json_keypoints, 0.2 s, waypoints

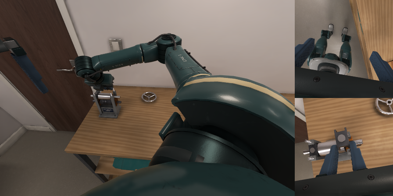R 529 -338 221, 30 -48 -83, -85 -53 0, 24. L 351 -32 445, 0 0 -100, 0 -100 0, 110. Base. Head -54 41. Camera 78 -68 572, 44 -61 -66, -81 -58 0
{"right": {"points": [493.2, -281.0, 320.4, 547.2, -326.8, 221.1, 510.1, -349.7, 221.0]}, "left": {"points": [350.7, -31.9, 564.7, 350.8, -97.0, 444.8, 350.8, 33.0, 444.7]}, "base": [0.0, 0.0, 0.000], "head": [-0.947, 0.722]}

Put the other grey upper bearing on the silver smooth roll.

{"right": {"points": [490.9, -281.2, 318.8, 538.6, -331.1, 219.6, 514.3, -346.1, 219.5]}, "left": {"points": [350.8, -31.8, 564.4, 350.9, -96.9, 444.5, 350.8, 33.1, 444.4]}, "base": [-0.1, 0.0, 0.000]}
